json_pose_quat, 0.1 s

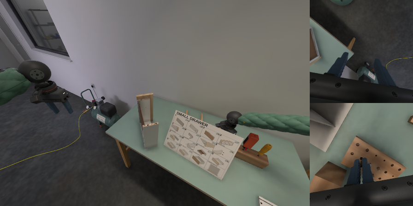R 645 -526 72, 0 0 -100, 97 26 0, 6. L 560 465 424, 0 0 -100, 1 100 0, 62. Base. Camera 147 -1 802, 78 0 -62, 0 -100 0
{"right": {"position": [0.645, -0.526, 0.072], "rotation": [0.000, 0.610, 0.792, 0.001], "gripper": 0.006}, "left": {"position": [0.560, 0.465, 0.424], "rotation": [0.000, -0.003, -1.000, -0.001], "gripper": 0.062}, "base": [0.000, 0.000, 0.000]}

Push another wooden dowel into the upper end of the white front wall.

{"right": {"position": [0.655, -0.510, 0.100], "rotation": [0.000, 0.593, 0.805, 0.001], "gripper": 0.000}, "left": {"rotation": [0.000, -0.002, -1.000, 0.000]}, "base": [0.000, 0.000, 0.001]}
